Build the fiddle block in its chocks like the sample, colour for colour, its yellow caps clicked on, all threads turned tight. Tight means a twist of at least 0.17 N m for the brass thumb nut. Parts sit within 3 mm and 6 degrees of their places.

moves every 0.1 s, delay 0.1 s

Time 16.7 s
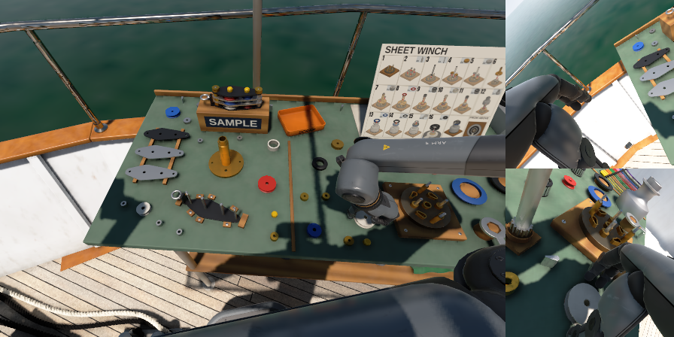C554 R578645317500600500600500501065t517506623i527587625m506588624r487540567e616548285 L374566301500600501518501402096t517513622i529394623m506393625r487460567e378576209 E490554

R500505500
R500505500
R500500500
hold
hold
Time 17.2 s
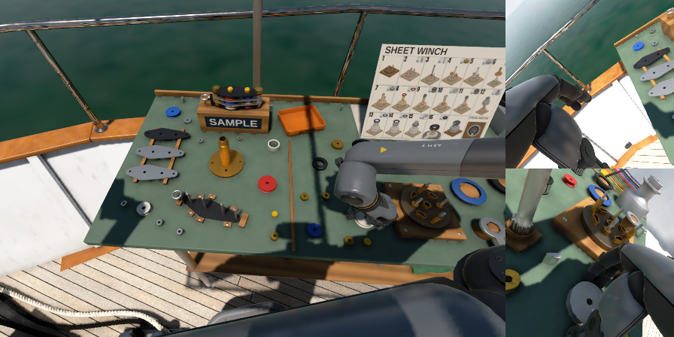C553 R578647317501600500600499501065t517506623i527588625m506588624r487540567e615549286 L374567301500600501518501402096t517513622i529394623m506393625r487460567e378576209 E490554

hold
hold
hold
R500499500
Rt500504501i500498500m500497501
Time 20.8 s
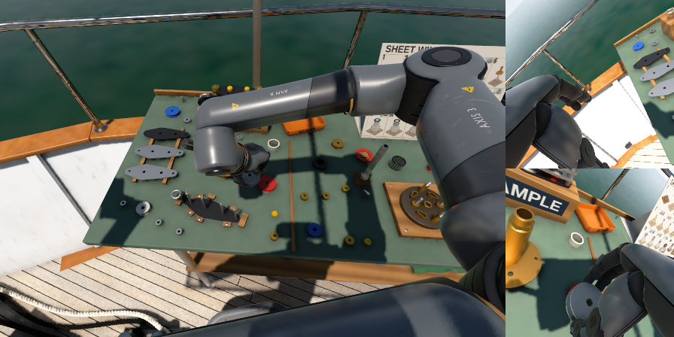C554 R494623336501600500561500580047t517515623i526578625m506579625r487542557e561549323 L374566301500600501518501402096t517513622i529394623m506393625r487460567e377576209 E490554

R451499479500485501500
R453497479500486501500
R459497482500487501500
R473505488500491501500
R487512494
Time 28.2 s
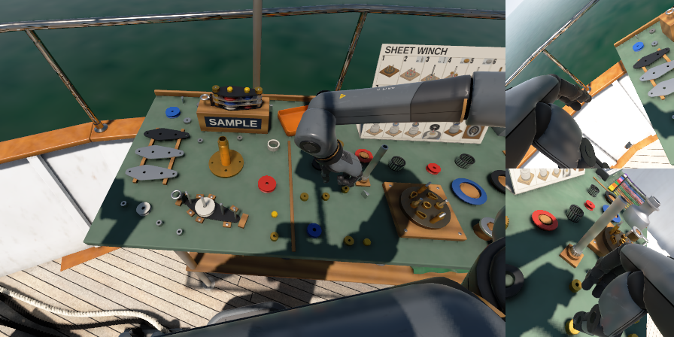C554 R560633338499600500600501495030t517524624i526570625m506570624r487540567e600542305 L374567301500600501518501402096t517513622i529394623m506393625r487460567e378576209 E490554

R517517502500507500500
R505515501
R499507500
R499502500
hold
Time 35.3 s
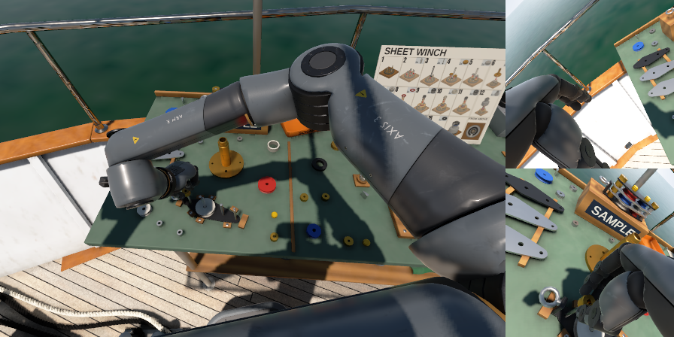C554 R453634329500600501534499594013t517533623i525561625m506563624r487542557e523549319 L374567301500600501518501402096t517513622i529394623m506393625r487460567e378577208 E490554

R500526500
R500523500
R500517500
R500509500
hold
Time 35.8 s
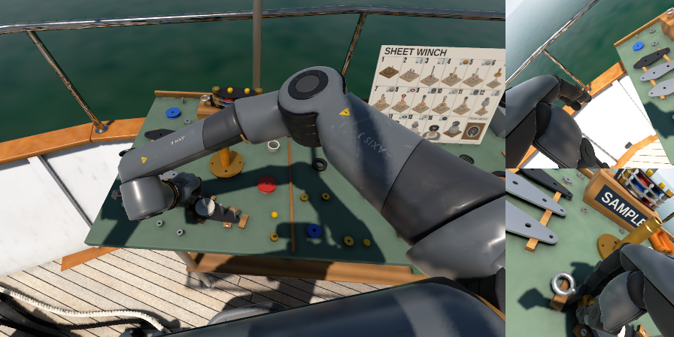C554 R453645329500600501534499594013t517532623i525561625m506563624r487542557e521555317 L374568301500600501518501402096t517513622i529394623m506393625r487460567e378577208 E490554

hold
Rt502512496i499493497m500493497r500501499 L502508505500501500500t500497501i500502501m500503500
Rt501504499i500498499m500498499r500501500 L503517512500502500500t500492502i499508501m500508500
Rt500499500i500501500m500501500r500499500 L505528519500504500500t500488501i499511501m500512500
Ri500501500m500502500r500499501 L507536523500505500500t500489501i499512500m500512500
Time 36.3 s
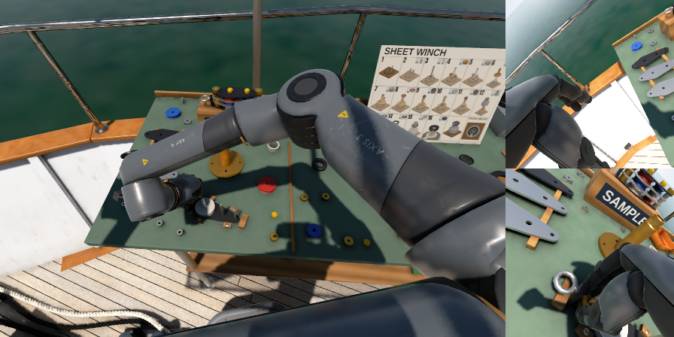C554 R453646329500600501534499594014t517531623i525561624m506563624r486543557e521555317 L375571303500600501516501401096t517510623i529398625m506397625r487460567e378577209 E490554

Rt500499500i500502500m500502500 L510541524500506501500t500489500i499511500m500512500
R500498500t500498500i500502500m500502500 L512544525500506501500t500489500i499512500m500512500
R501489500t500495500i501507500m500505500r500500501 L514546523500506500500t500489500i499512500m500512500
R501478500t500489500i501511500m500510500r500499505 L516547521500506500500t500489500i499512500m500512500
R503465501499500500500t500487500i501513500m500512500r500499505 L518546519501507500500t500490500i499512500m500512500
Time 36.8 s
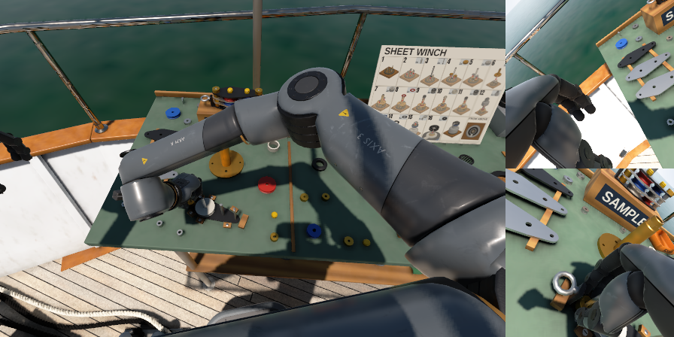C554 R453644329500600501534499594022t517528624i525565625m506567624r487542558e521554317 L380593316500600500505500400057t517491624i527418625m506417625r487460567e379580210 E490554

R506457504m500508500r500499506 L520546516501507500500t500491500i499511500m500512500
R517457512500502499500r500499504 L523546512500506501500t500491500i499506500m500505500
R528462520500504499500r500500503e531477509 L526546510500506501500t500499500i500501500
R536468526500505500500r500500502e539481509 L529545507500506500500t500493499i500506499m500505499r500500499
R540474529500506500500 L530543504500507500500t500498500i500501500m500503500r500500499
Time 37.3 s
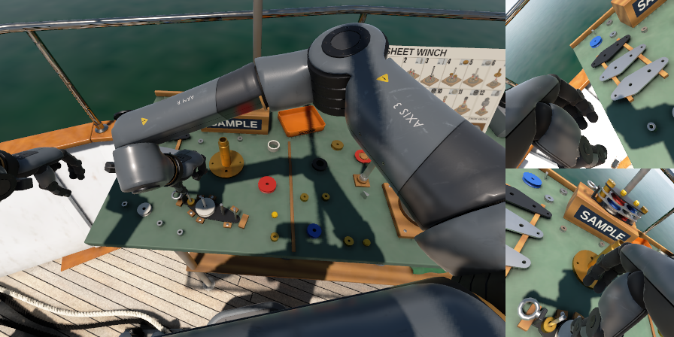C554 R462621335500600500538500593046t517515623i526578625m506578624r487540566e536539323 L393619325500600499492499400032t517479624i526431625m506430625r487460567e382587214 E490554

R542478531500506500500 L528541502501506500500t500496499i500502499m500502499
R542482530499506499500 L524538501501505500500t501487497i500505499m500505498r500500498
R543490529499506499500 L515530500500503500500t500499500i500499500m500499500r500500501
R545498529500506500500 L507522500m500498501
R547505528500506500500 L501512500
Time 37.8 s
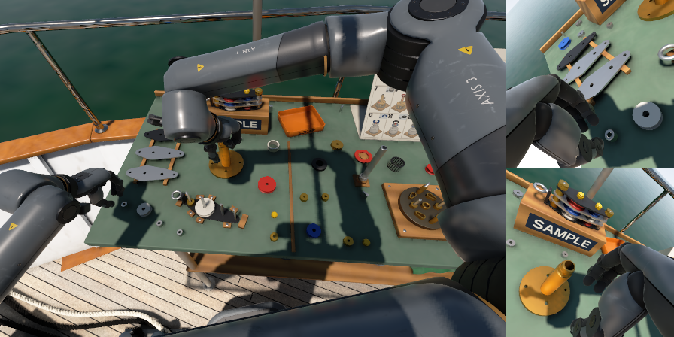C554 R485613351500600500548500588047t517515623i526578625m506578624r487540567e557533323 L405639326500600500484500401019t517470623i525435624m506434624r487460566e387594214 E490554

R548506527500507500500
R550507523500507499500
R550507521500507499500
R551507520501507500500
R551507519501507500500
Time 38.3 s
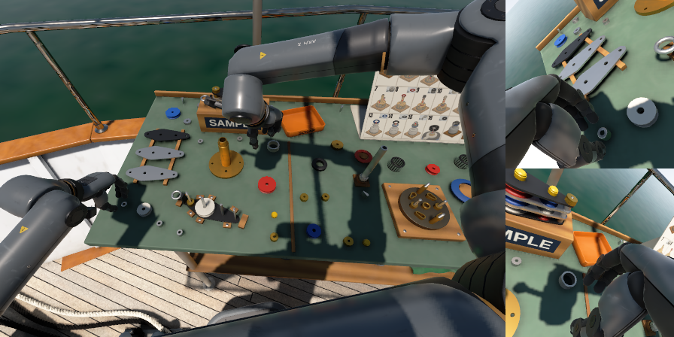C554 R508616363500600500557500582047t517515623i526578625m506578624r487540567e572533320 L405641326500600500484500401025t517474623i525433624m506433624r487460567e387595214 E490554

R551507519500507500500
R551507519500507500500
R552508517500507500500
R553507515500507500500
R554507511500507500500
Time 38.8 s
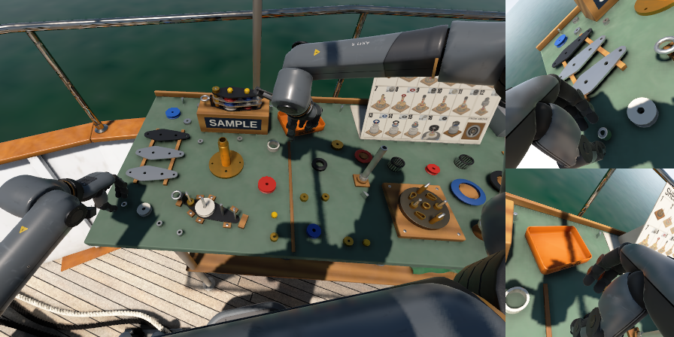C554 R536620373500600500567500574047t517515623i526578625m506578624r487540567e588533313 L405641326500600500484500401025t517474623i525433624m506433624r487460567e387595214 E490554

R554507507500507500500
R555508503500507499500
R554507500501507499500
R554507498501507500500
R554507498500507500500
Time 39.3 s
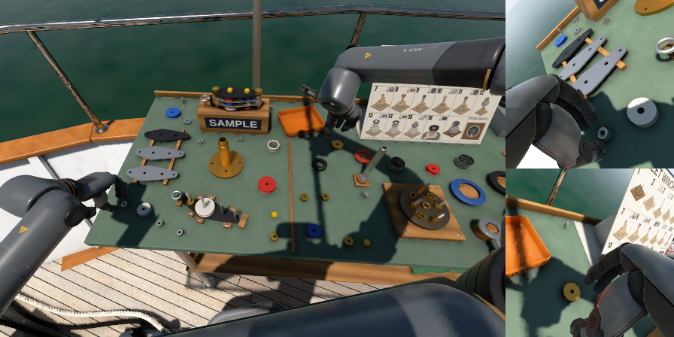C554 R565624376500600500576500565047t517515623i526578625m506578624r487540567e600534303 L405641326500600500484500401025t517474623i525433624m506433624r487460567e387595214 E490554

R555507497500507500500
R554507497500506500500e513497483 L501500500
R554508495500506500500
R554506493500507500500
R554507489500507500500
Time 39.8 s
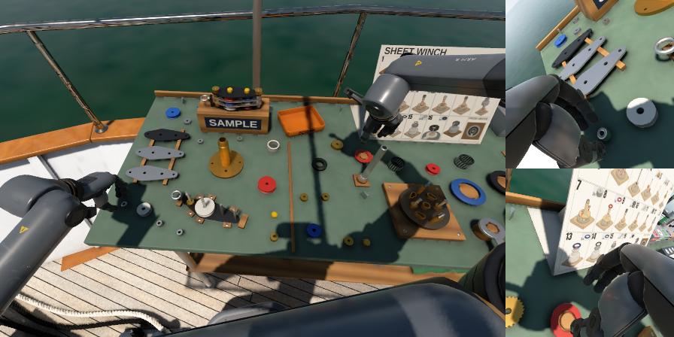C554 R594627374500600500584500555047t517515623i526578625m506578624r487540567e609533293 L405640326500600500484500401025t517474623i525433624m506433624r487460567e387595214 E490554

R553507487500507500500
R553506485500506500500
R552506485500506500500
R552506484500506500500
R552506484500506499500
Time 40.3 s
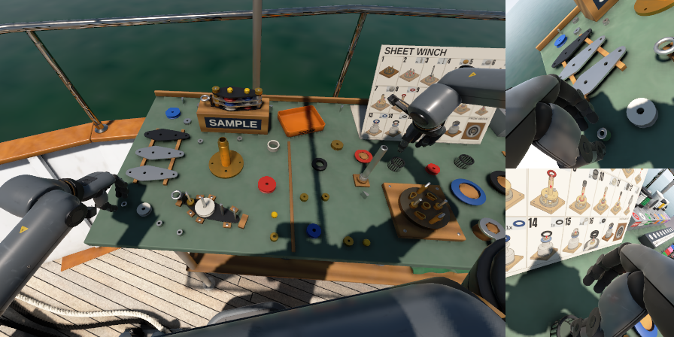C554 R623631367500600500590501544047t517515623i526578625m506578624r487540567e614533284 L405640326500600500484500401025t517474623i525433624m506433624r487460567e387595214 E490554

R549507485500506499500
R543508487500505500500
R526513492501503500500
R510517496
R501513499
